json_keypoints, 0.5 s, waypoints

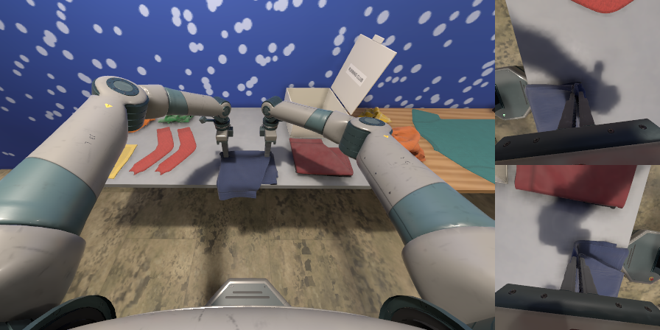R 740 -100 66, -1 0 -100, -100 0 1, 7. L 740 111 65, -1 0 -100, 100 0 -1, 7. Base. Head 0 49. Camera 136 0 670, 66 0 -75, 0 -100 0
{"right": {"points": [741.4, -99.7, 186.3, 754.2, -100.0, 66.2, 726.7, -99.9, 66.4]}, "left": {"points": [740.6, 110.6, 185.2, 753.4, 110.7, 65.1, 726.1, 110.8, 65.3]}, "base": [0.0, 0.0, 0.000], "head": [0.001, 0.849]}

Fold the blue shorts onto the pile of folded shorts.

{"right": {"points": [768.7, -99.5, 165.7, 780.7, -99.9, 45.7, 756.5, -99.9, 45.7]}, "left": {"points": [768.5, 111.0, 163.5, 780.8, 111.3, 43.6, 756.1, 111.3, 43.5]}, "base": [0.0, -0.1, 0.000]}
